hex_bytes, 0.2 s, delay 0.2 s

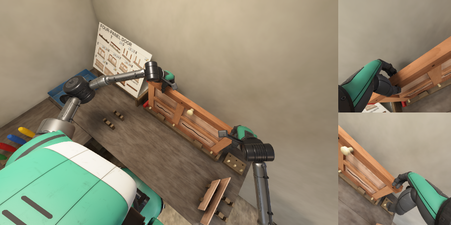R 341 588 211, 3 100 1, 47 -2 88, 50, tips 15 14 124, 23 79 125, 6 79 125, -10 40 66, -21 39 60. L 60 634 503, 1 100 1, -60 1 -80, 26, tips 12 -24 127, 23 -65 124, 6 -65 123, -10 -40 61, -21 -40 55. Base. Camera 964, 10 87 49, 99 -12 0

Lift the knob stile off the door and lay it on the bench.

95496F81F8128118BF7B0800800800800800800800800800800800800800800800800800800800800800E38800800800800800800800800800800800800800800800800800800
